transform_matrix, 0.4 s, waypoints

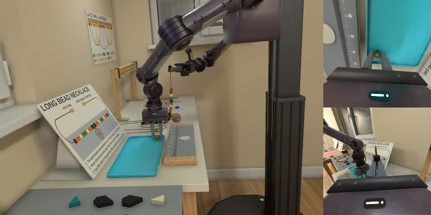R 388 -175 285, 71 70 0, 70 -71 -1, 4. L 456 79 24, 0 0 -100, 100 0 0, 23. Base. Camera 305 1141 417, 11 -96 -24, -99 -9 -8
right matrix: 0.011 0.702 0.713 0.388 -0.007 -0.713 0.702 -0.175 1.000 -0.013 -0.003 0.285; gripper: 0.004
left matrix: -0.001 1.000 0.000 0.456 1.000 0.001 0.000 0.079 0.000 0.000 -1.000 0.024; gripper: 0.023
base: 0.000 0.000 0.000

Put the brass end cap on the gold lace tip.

right matrix: 0.011 0.702 0.712 0.388 -0.007 -0.712 0.702 -0.175 1.000 -0.013 -0.003 0.285; gripper: 0.000
left matrix: 0.000 1.000 -0.002 0.456 1.000 0.000 0.001 0.079 0.001 -0.002 -1.000 0.016; gripper: 0.007
